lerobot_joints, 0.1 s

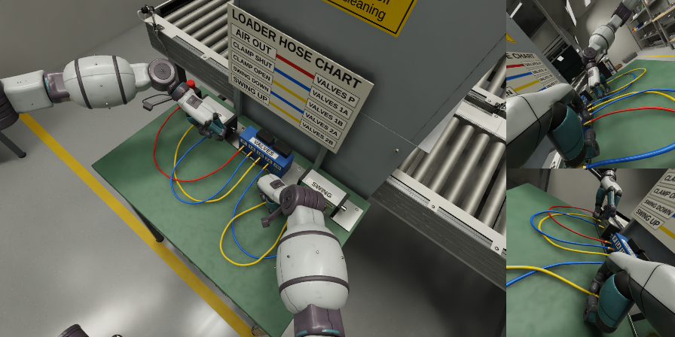R joints 99 41 -90 79 101 -45 -35, 823 -142 859, 1 0 -100, 44 90 0, 0, tips 24 43 134, 27 68 135, 9 55 93. L joints 96 40 -80 69 135 -53 -79, 855 120 939, 13 -38 -92, -11 91 -39, 9, tips 24 -37 134, 26 -79 135, 9 -54 93. Torso joints 471. Base. Camera 461 -324 1746, 42 29 -86, 65 -76 6
{"right_j1.pos": 99.3, "right_j2.pos": 41.2, "right_j3.pos": -90.4, "right_j4.pos": 79.4, "right_j5.pos": 101.5, "right_j6.pos": -45.4, "right_j7.pos": -35.1, "right_grip.pos": 0, "right_thumb_x.pos": 24.4, "right_thumb_y.pos": 43.4, "right_thumb_z.pos": 133.6, "right_index_x.pos": 27.4, "right_index_y.pos": 67.8, "right_index_z.pos": 135.2, "right_middle_x.pos": 8.9, "right_middle_y.pos": 54.6, "right_middle_z.pos": 93.1, "left_j1.pos": 95.5, "left_j2.pos": 39.8, "left_j3.pos": -79.7, "left_j4.pos": 68.9, "left_j5.pos": 135.0, "left_j6.pos": -52.6, "left_j7.pos": -79.4, "left_grip.pos": 8, "left_thumb_x.pos": 24.5, "left_thumb_y.pos": -37.4, "left_thumb_z.pos": 133.5, "left_index_x.pos": 26.0, "left_index_y.pos": -79.3, "left_index_z.pos": 135.0, "left_middle_x.pos": 8.7, "left_middle_y.pos": -54.2, "left_middle_z.pos": 92.6, "t1.pos": 470.9, "forward.pos": 0.0, "left.pos": 0.0, "turn_left.pos": 0.0}

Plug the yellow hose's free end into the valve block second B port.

{"right_j1.pos": 99.2, "right_j2.pos": 41.1, "right_j3.pos": -90.5, "right_j4.pos": 79.3, "right_j5.pos": 101.3, "right_j6.pos": -45.4, "right_j7.pos": -35.2, "right_grip.pos": 0, "right_thumb_x.pos": 26.4, "right_thumb_y.pos": 59.4, "right_thumb_z.pos": 126.6, "right_index_x.pos": 30.4, "right_index_y.pos": 55.8, "right_index_z.pos": 128.2, "right_middle_x.pos": 8.9, "right_middle_y.pos": 53.6, "right_middle_z.pos": 89.1, "left_j1.pos": 95.5, "left_j2.pos": 39.8, "left_j3.pos": -79.7, "left_j4.pos": 68.8, "left_j5.pos": 135.0, "left_j6.pos": -52.6, "left_j7.pos": -79.3, "left_grip.pos": 8, "left_thumb_x.pos": 24.9, "left_thumb_y.pos": -37.6, "left_thumb_z.pos": 133.5, "left_index_x.pos": 26.1, "left_index_y.pos": -79.2, "left_index_z.pos": 135.0, "left_middle_x.pos": 8.7, "left_middle_y.pos": -54.3, "left_middle_z.pos": 92.7, "t1.pos": 470.7, "forward.pos": 0.2, "left.pos": 0.0, "turn_left.pos": 0.0}
